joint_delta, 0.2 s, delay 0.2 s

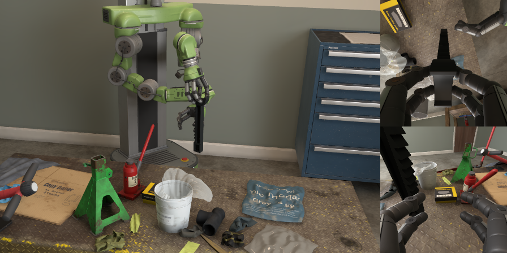R joints -38 -20 74 44 65 125 -50, 522 -148 247, 47 -81 -35, -86 -51 1, 56, tips 19 -36 147, 18 36 147, -18 36 146, -18 -36 146. L joints -40 63 28 31 38 -143 16, 618 -160 406, 32 12 -94, -30 95 2, 23, tips 19 19 146, 18 -20 146, -18 -20 146, -18 19 146. Torso joints 385. Camera 1984 -1276 1008, -73 57 -38, 61 79 2

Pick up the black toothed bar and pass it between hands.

R623526514509606419487500t500501500i500500500m500500500r500500500 L602545496547619448267485t500474487i500538478m500538479r500463479 T497
